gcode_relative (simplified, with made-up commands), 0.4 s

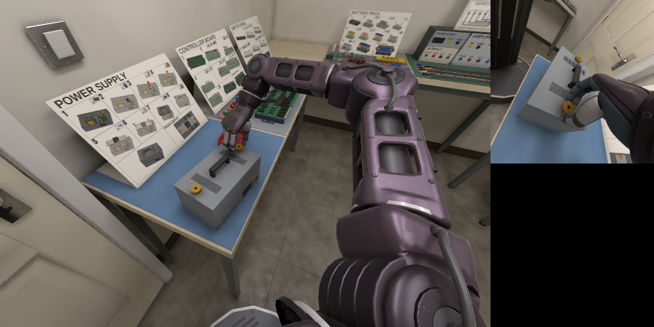R 483 -238 132, 0 1 -100, -25 97 1, 25, tips 13 20 105, 20 58 105, 6 58 105, -8 33 55, -18 33 50. Base. Head -31 46. Camera 120 -44 482, 60 -36 -72, -51 -86 0

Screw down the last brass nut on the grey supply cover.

G91 G1 X-0.2 Y-0.8 Z-0.5 A-0.5 B-0.1 C-0.4 S14.9
M100 (thumb) 0.7 6.8 0.0
M100 (index) 0.0 -4.1 0.0
M100 (middle) 0.0 -5.0 0.0
